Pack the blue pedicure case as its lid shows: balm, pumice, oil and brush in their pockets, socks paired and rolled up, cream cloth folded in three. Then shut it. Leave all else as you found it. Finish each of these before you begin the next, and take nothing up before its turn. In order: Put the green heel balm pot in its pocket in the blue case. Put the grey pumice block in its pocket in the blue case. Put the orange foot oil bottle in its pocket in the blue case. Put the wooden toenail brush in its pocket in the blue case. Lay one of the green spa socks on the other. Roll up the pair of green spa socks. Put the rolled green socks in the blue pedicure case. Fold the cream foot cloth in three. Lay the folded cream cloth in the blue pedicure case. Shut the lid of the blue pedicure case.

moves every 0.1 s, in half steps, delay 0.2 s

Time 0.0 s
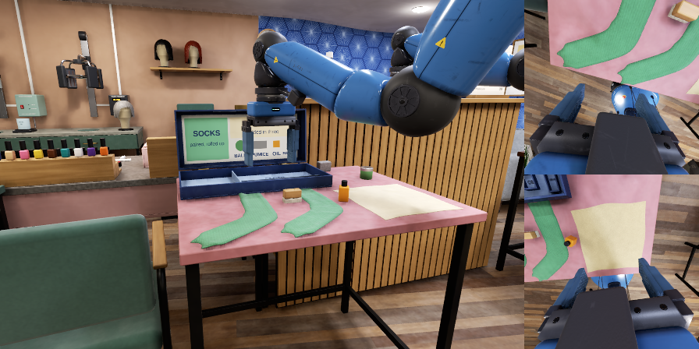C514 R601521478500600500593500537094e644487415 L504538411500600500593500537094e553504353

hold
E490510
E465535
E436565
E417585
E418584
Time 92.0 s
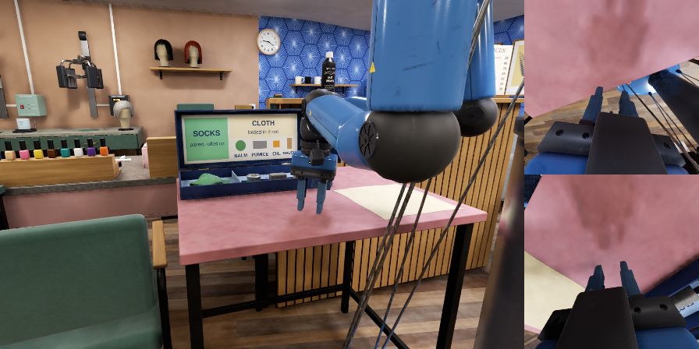C514 R543566457495600502406495533032e615512417 L527566411495600502594505467032e539514330

B497500436
B497500431
B497499427
B497499424
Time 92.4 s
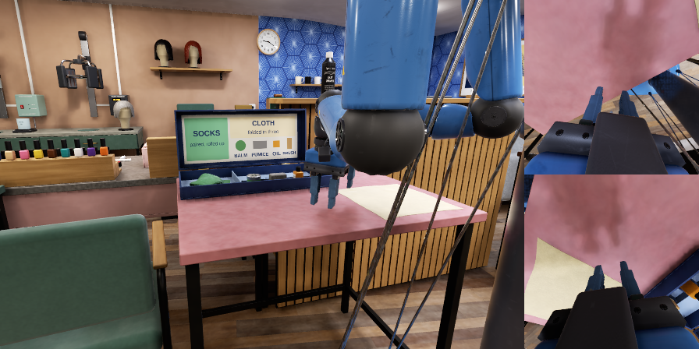C514 R561566463495600503413495549032e623512410 L537566420495600503587505450032e534514338

B496499421
B496499420
B496499420
R501498498 B496500421
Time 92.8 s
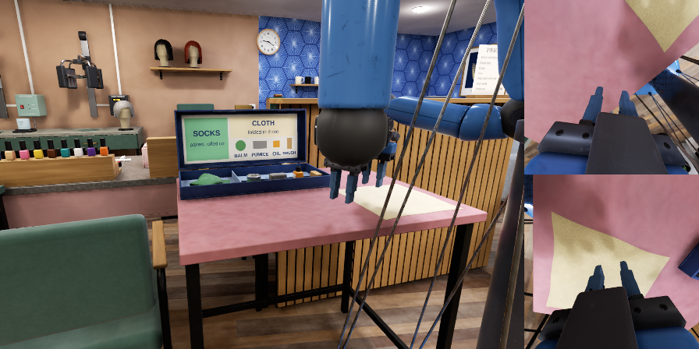C514 R585566465496600504427495568032e633512400 L552566430496600504572505431032e530514350

B496500423
B497500426
B497499430
L500500500 B497499435
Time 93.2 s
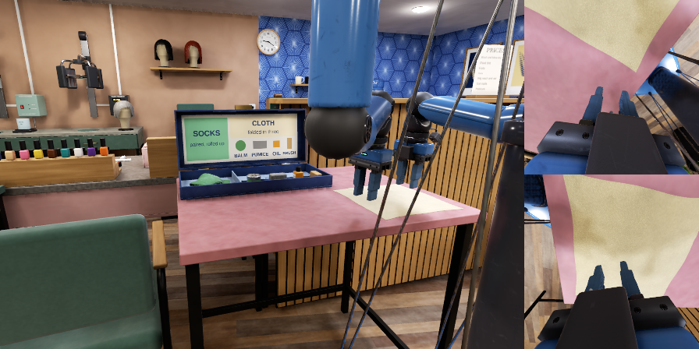C514 R609566461497600505446495584032e640512386 L568566435497600505554505416032e528514363

B497499442
B498500449
B498500456
B498500464
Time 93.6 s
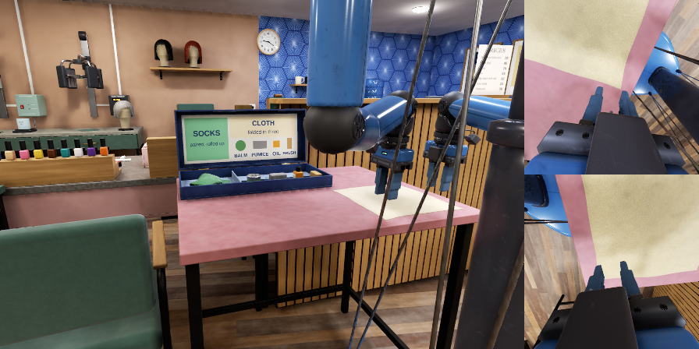C514 R628566455498600505463495593032e643512374 L582566437498600505537505407032e529514374

B499500472
B500500481
B500500491
hold
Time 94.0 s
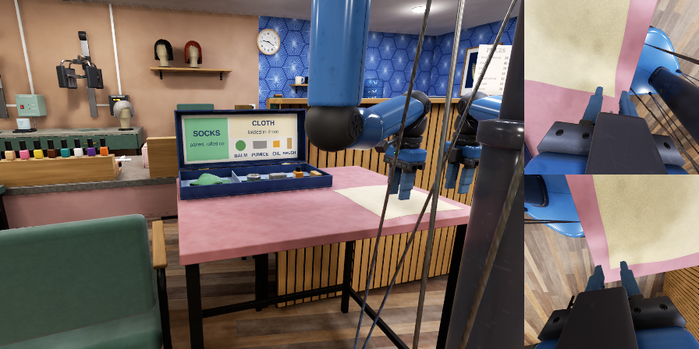C514 R636566449499600505473494596032e644512367 L589566436499600505527505404032e530514380

hold
R496522501500498500500 L496522499500498500500
R493544503500496500500 L494546499500496500500
R493550505500496500500 L494552501500496500500
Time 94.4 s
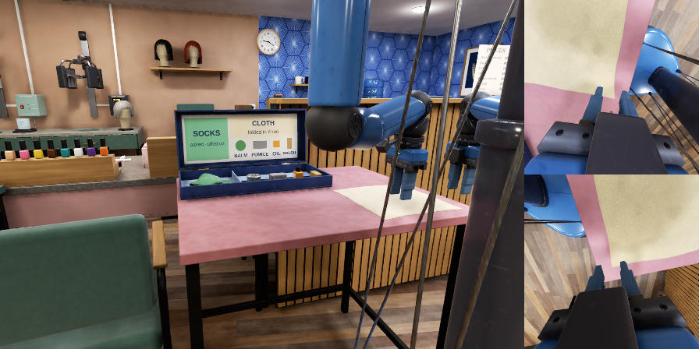C514 R637567449499600505473494596032e644512366 L590566436499600505526505404032e530514381

R495548505 L494548501500496500500
R496542503 L496542501
R498530500 L498532500
R500516500 L500516500
